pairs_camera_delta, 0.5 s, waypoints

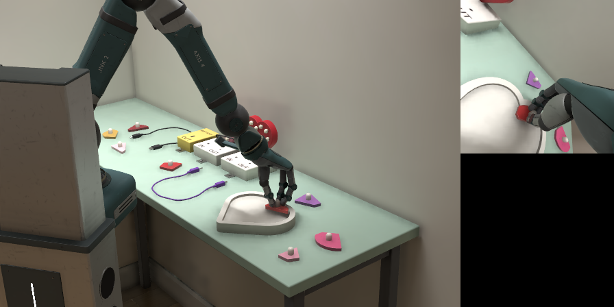R 110 110 1657, 5 98 21, 89 -14 43, 7, tips 15 35 124, 24 56 126, 7 58 126. Base. Camera 775, -3 -93 -38

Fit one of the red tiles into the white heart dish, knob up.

position x=+0 y=+1 z=+1 grip=+6 thumb thumb_x=+0 thumb_y=-3 thumb_z=+0 index index_x=+0 index_y=+3 index_z=+0 middle middle_x=+0 middle_y=+3 middle_z=+0 | base forward=+0 left=+0 turn_left=+0.0
